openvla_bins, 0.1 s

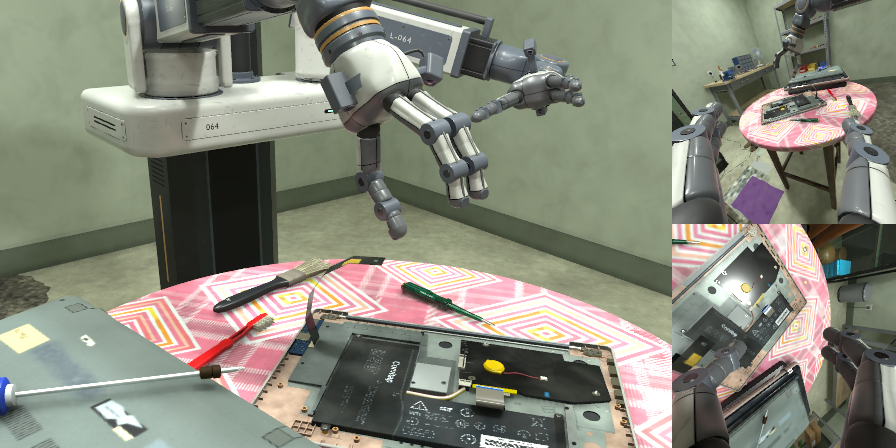R 79 -16 550, 41 91 -8, 46 -28 -84, 85, tips 0 -52 146, 12 50 147, -12 50 147. L 289 -181 965, -40 38 -83, -86 14 48, 126, tips 0 75 145, 12 -74 147, -12 -74 147. Camera 367, 0 -94 -34

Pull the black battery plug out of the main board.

135 138 124 131 141 130 173 128 128 128 128 128 128 128 128 128 128 128 128 128 128 128 255 128 128 128 128 128 128 128 128 128
